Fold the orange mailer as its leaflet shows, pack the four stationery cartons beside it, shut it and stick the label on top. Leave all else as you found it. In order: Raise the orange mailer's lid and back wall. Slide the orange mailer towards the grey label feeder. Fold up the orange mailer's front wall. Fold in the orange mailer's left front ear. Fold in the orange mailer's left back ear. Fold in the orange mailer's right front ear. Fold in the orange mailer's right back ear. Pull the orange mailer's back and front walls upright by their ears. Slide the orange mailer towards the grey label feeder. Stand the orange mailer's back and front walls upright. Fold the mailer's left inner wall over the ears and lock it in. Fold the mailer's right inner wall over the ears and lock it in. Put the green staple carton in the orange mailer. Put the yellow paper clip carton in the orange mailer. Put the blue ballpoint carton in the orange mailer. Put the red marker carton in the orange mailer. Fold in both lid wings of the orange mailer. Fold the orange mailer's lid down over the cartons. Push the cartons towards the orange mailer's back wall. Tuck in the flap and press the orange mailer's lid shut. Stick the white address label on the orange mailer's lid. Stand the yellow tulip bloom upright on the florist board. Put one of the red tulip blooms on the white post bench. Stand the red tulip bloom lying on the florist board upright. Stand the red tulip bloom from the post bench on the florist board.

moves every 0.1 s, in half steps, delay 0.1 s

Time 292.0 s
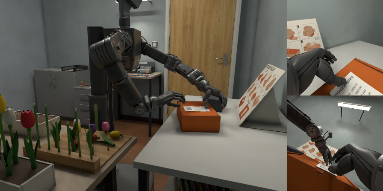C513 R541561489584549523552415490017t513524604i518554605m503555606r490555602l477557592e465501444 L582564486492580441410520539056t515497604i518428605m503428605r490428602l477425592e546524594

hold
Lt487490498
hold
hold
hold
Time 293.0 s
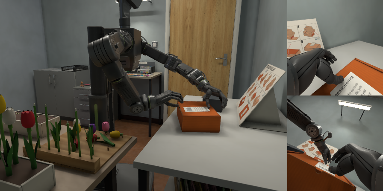C513 R540561488584550521553416490018t513524604i518554605m503555606r490555602l477557592e464501444 L583564486492580441410520539049t511490604i518428605m503428605r490428602l477425592e546524594

Lt491499500
Lt492500500
R496496500 L503506503
R487490494 L501502503t492501499e502496501
R481482487 L499496502t492502499
R482478481 L498488504
R486474472497502501500 L474486508496496494500t494502499
R492472464493506501500 L433488514488486488500t497502500
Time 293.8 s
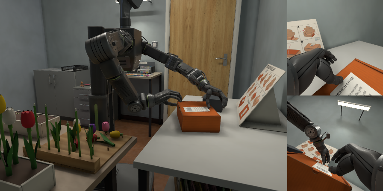C513 R538558486584551521553416490018t513524604i518554605m503555606r490555602l477557592e461497444 L583563486492580441410520539050t508491604i518428605m503428605r490428602l477425592e547523594

R493468456488510503500 L419496515482480486500t505502500
R493466447481512505500 L443510510t507501500
R494464434475516507500 L474518504t507500500
R494464423470520509500
R496462415466526509500e448452519 L497502501e501496498
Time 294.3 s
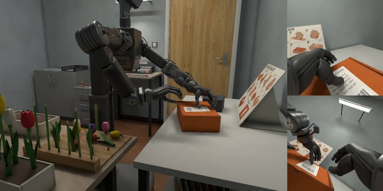C513 R536552475583555510555417495018t513524604i518554605m503555606r490555602l477557592e453487445 L572563488504576435409529529051t512492604i518428605m503428605r490428602l477425592e542534599

R495458408460528511500 L499486502t499503501e509488500
R493464421467524510500 L485480509497496497500
R494478454480516506500 L460482526492490492500
R496490483 L453496532491488492500
R498496499 L465514524
